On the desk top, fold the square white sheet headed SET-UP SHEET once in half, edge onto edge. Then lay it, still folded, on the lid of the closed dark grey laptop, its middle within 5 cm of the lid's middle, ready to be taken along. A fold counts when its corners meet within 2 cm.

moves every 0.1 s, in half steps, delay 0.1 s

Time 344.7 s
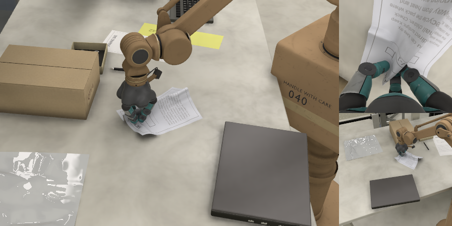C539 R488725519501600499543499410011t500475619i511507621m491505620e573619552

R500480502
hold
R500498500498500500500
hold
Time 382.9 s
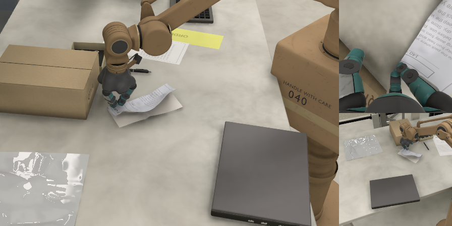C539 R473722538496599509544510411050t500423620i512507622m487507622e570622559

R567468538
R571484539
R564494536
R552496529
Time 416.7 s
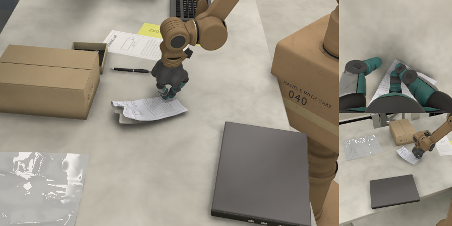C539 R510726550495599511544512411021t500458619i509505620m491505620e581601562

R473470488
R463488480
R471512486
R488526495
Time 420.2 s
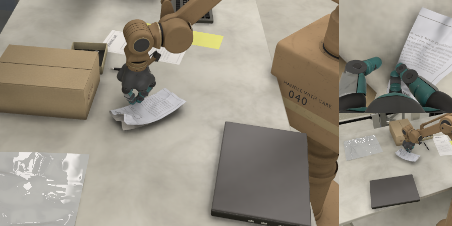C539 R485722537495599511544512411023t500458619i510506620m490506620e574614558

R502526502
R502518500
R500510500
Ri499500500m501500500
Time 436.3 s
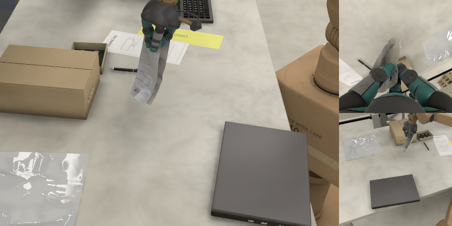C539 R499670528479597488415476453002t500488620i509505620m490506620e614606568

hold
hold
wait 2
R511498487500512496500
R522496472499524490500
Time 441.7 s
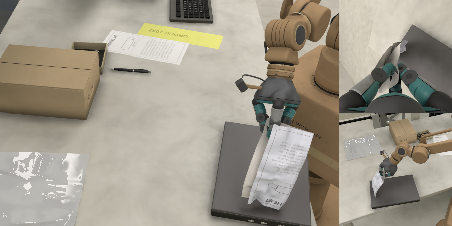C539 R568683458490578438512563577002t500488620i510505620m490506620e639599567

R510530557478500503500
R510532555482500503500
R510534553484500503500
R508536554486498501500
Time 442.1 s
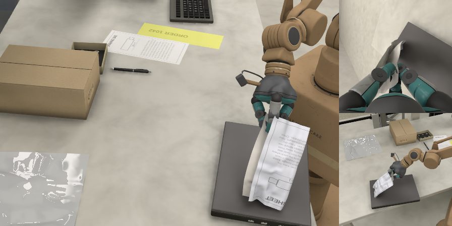C539 R570690470488567427511574566002t500488620i510505620m490506620e641598571

R509538551488498501500
R507540548490500503500
R507538540492500503500
R504532534494500500500
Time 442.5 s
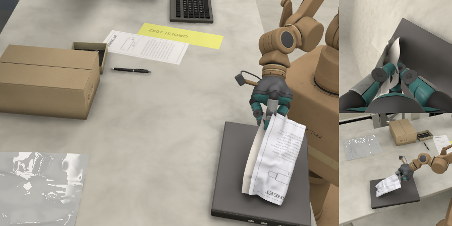C539 R572698480487560421509580559002t500488620i510505620m490506620e638599571

R503520520
hold
hold
hold
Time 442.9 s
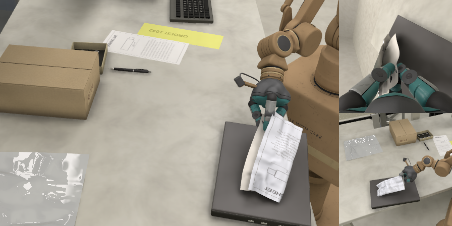C539 R572701484487558420509581558002t500488620i510505620m490506620e636599570

Rt500497501
Rt500488502
hold
Rt500488501
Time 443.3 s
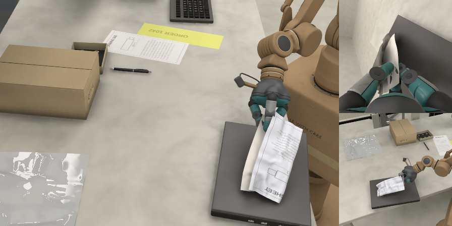C539 R572701483487559420509581558007t500480622i509505620m490506620e636599570

Rt500488499
Rt500493497
Rt500496498
hold
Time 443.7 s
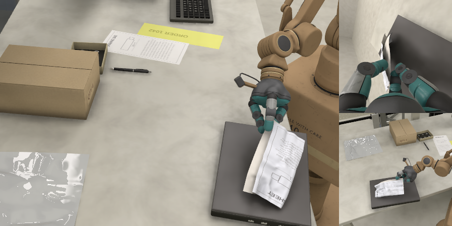C539 R572701483487559420509581558013t500471620i509505620m490506620e636599570

hold
hold
hold
R503520510504500500500
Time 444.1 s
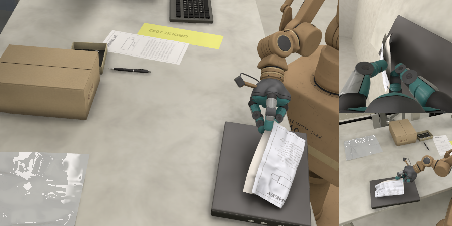C539 R572701483487559420509581558014t500471620i509505620m490506620e636599570

R503538520508500499500
R504546526510500497500
R504546528512500497500
R504544532518500497500
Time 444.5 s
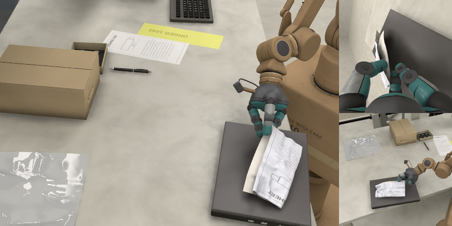C539 R573709487488563423510578562014t500471620i510505620m490506620e633600567

R504538536524500496500
R509526544528500496500
R509512549532500496500
R509500551532500494500
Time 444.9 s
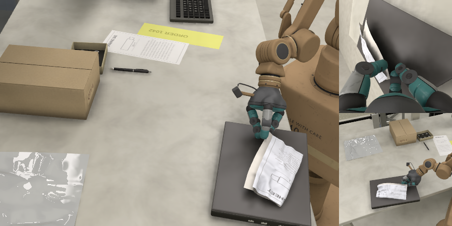C539 R574716496490575435512566574014t500471620i510505620m490506620e631600567

R509494551530500494500
R509490551530500496500
R507486550530500496500
R506474538530500496500
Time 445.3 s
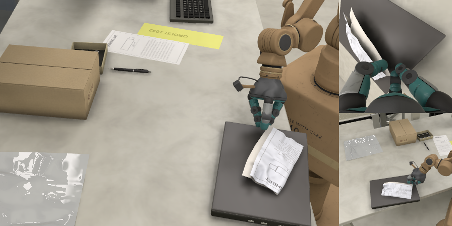C539 R576714506492587452513549586014t500471620i509505620m490506620e639598573

R504460524528500494500
R503448512528500496500
R501446508526500496500
R500446506524500496500
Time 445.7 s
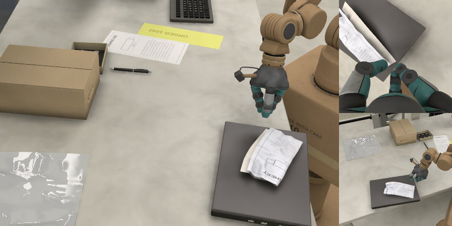C539 R577706511495595470515530594014t500471620i509505620m490506620e648597579

R500452506522500497500
R500470504514500497500
hold
R500498500
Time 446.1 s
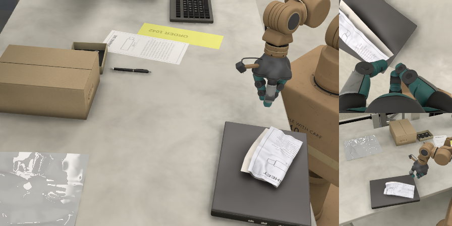C539 R577698512497598483515518597014t500471620i510505620m490506620e652597581

hold
R500500498502502500500
R495504490503508492500
R489508483505516484500
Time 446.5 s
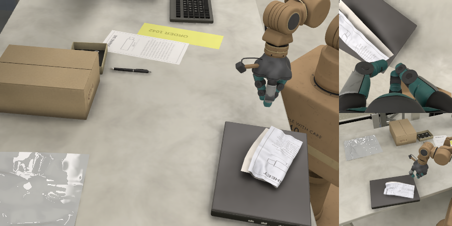C539 R577698512499599484518516597014t500471620i509505620m490506620e650597580

R482512477507522480500
R482512475507526478500
R482512473506526476500
R482512471506526474500
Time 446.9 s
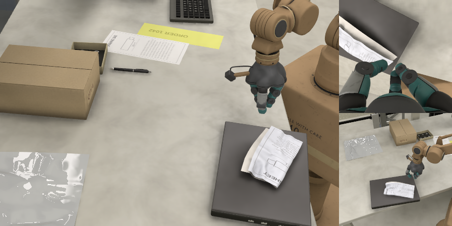C539 R574700507510599487534509594014t500471620i510505620m490506620e642598574

R482514471508526475500
R482512473508526475500
R482512473508526475500
R482512475506526476500
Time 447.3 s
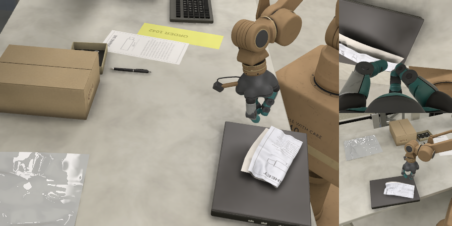C539 R570703502526596489551496586014t500471620i510505620m490506620e631601565

R482514475506526476500
R484512477506524476500
R485508483505516482500
R489504491501508490500
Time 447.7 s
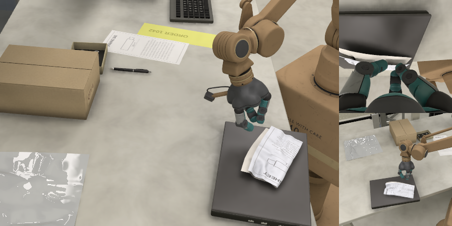C539 R567706496540591488564482575014t500471620i510505620m490506620e620605558

hold
hold
hold
R501498478501494510500
R499498452503490520500
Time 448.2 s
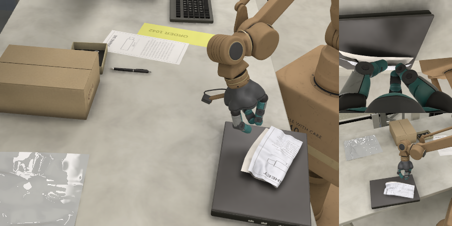C539 R566706495542590488564480574014t500471620i510505620m490506620e618607556

R498498436504486526500
R496498432504484528500
R496496432504484530500
R497496428504484530500
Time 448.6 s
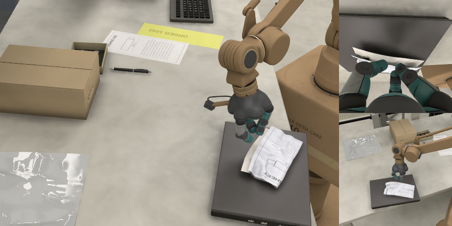C539 R565706484528596493560488579014t500471620i510505620m490506620e620607552

R497498430504484530500
R498498434504486528500
R498498444504488524500
R497498458501490518500
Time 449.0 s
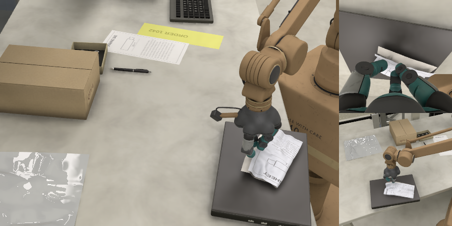C539 R564706469506600499552497586014t500471620i510505620m490506620e623610545

R499498478501494510500
R499498492
R500500500500500502500
hold
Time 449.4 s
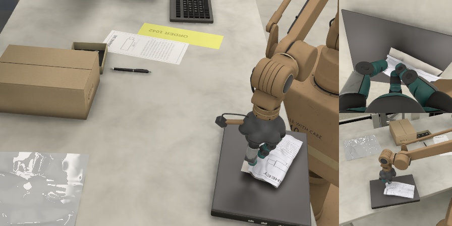C539 R564705464500600500548500587014t500471620i509505620m490506620e623610543

hold
R505504486494496502500t500507500i504502502m496502502
R508510471488494505500t500505500i510506499m490506499
R510512465484492507500t500501500i514508501m486508501
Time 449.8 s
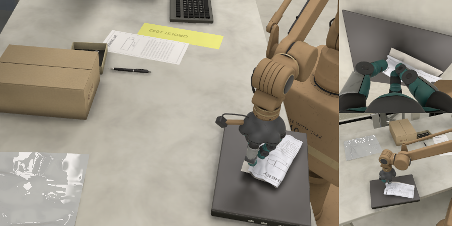C539 R564706463499600499548502588013t500471620i510506620m490506620e623610543

R508512467484492507500t500494500i516509499m484509499
R508512467485492509500i514508500
R508514467486492507500
R505516480
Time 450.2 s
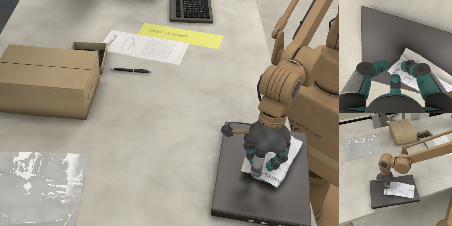C539 R566709456494599488542513590033t500471620i522513620m478513620e624610542

R502520494496498502500
R500522500
R500520500
R500520500
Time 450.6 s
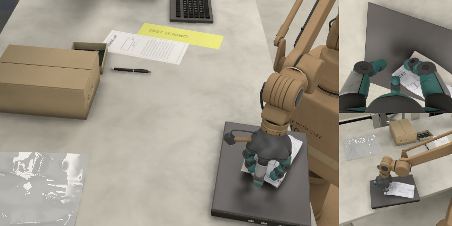C539 R567713453492598484540518590041t500469620i527515620m473515620e624611540

R500518500
R500516500
R500512500
R500510502
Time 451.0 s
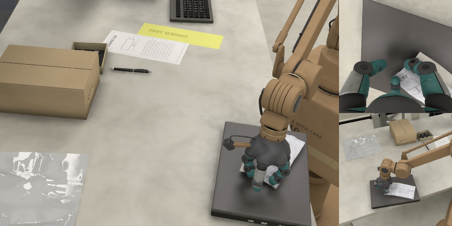C539 R567717453492598484540518590042t500469620i527516620m473516620e622613538

R500506502
R500506500
R500506500
hold
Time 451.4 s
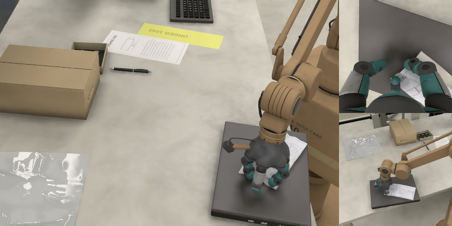C539 R567718453492598484540518590041t500469620i527516620m473515620e622613538

hold
Rm499501500
R500504498t500499499i502501500m498501500
R496504494t500496499i506503500m494504500
R491504487t500492499i510506500m490506500
R487502483t500490500i513508500m486508500
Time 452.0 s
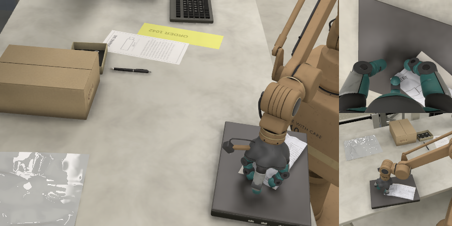C539 R566719453492598484540517590044t500467619i528516619m472516619e621614537

R487502483i513507500m487508500
R489502485i511506501m488507501
R489504485i508505501
R489504483
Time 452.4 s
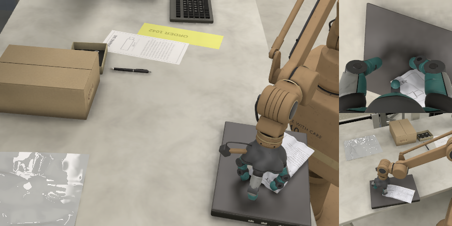C539 R564718450493598484540517590065t500458619i538522618m462522618e620616535

R487504483m496502502
R487506483i502501501m499501502
R487506483i500500501m501500502
R487506483i499499501m502499501
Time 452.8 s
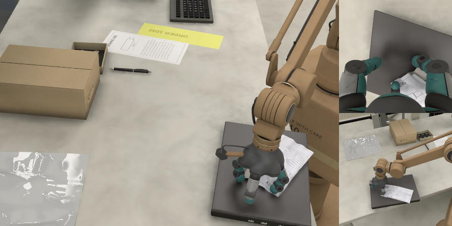C539 R562718447493599485540517590072t500458619i542524619m457525619e619617533

R487508483i497499501m504498501
R491508489i497498501m505497501
Ri496498501m505497501
Ri496498501m505497501
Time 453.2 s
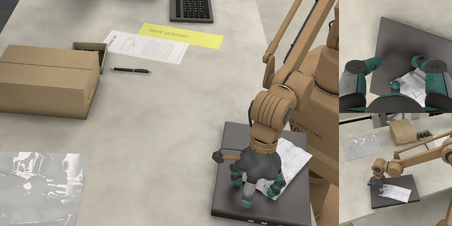C539 R560718444493599485540517590070t500458619i540523620m459524620e618619532

Ri496498500m505497500
Ri496498500m505497500
Ri496498500m505497500
hold
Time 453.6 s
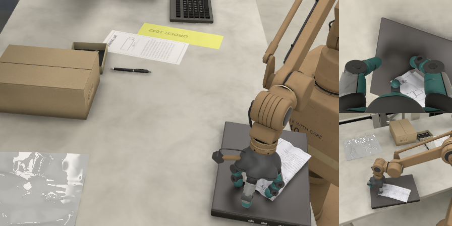C539 R560718444493599485540517590064t500458619i537521620m464521620e618619532

hold
Ri498499500
R498502498m501500500
R498482498m499500500
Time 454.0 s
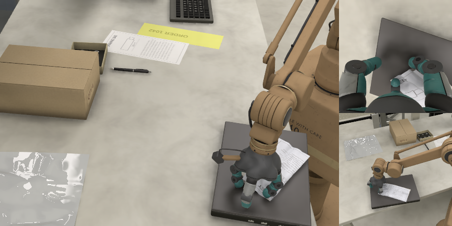C539 R560718444493599485540517590061t500458619i535520620m466519620e618619532

R498458502500500500500
R501448520504500498500i501501500m498501500
R501454538510500495500m498501500
R499466552514500493500m498501500
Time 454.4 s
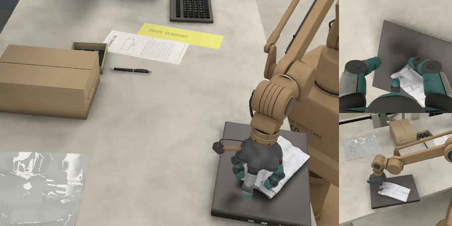C539 R560710446494599486540515590061t500458619i535520620m466520620e619617534

R498474556516500493500
R500480554516500493500
R499484546516500493500
R500490528
